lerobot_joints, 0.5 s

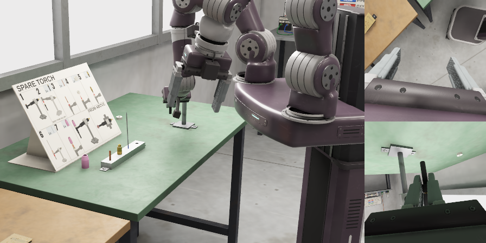R joints 41 28 54 104 45 -59 5, 248 -536 911, 1 -82 -57, 100 1 0, 14. L joints 22 10 -10 130 22 48 54, 370 248 1137, 17 -23 -96, -99 -3 -17, 94. Torso joints 760. Base. Camera 661 1321 1445, -23 -93 -30, -97 23 3
{"right_j1.pos": 41.4, "right_j2.pos": 27.8, "right_j3.pos": 53.7, "right_j4.pos": 103.7, "right_j5.pos": 45.3, "right_j6.pos": -58.8, "right_j7.pos": 4.7, "right_grip.pos": 15, "left_j1.pos": 22.3, "left_j2.pos": 9.9, "left_j3.pos": -9.5, "left_j4.pos": 129.5, "left_j5.pos": 22.0, "left_j6.pos": 47.9, "left_j7.pos": 53.6, "left_grip.pos": 100, "t1.pos": 759.9, "forward.pos": 0.0, "left.pos": 0.0, "turn_left.pos": 0.0}

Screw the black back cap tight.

{"right_j1.pos": 76.1, "right_j2.pos": 24.8, "right_j3.pos": 57.7, "right_j4.pos": 105.8, "right_j5.pos": -27.6, "right_j6.pos": -62.7, "right_j7.pos": -5.0, "right_grip.pos": 11, "left_j1.pos": 22.3, "left_j2.pos": 10.1, "left_j3.pos": -9.5, "left_j4.pos": 129.4, "left_j5.pos": 22.1, "left_j6.pos": 47.8, "left_j7.pos": 53.6, "left_grip.pos": 100, "t1.pos": 760.1, "forward.pos": 0.1, "left.pos": 0.1, "turn_left.pos": 0.0}
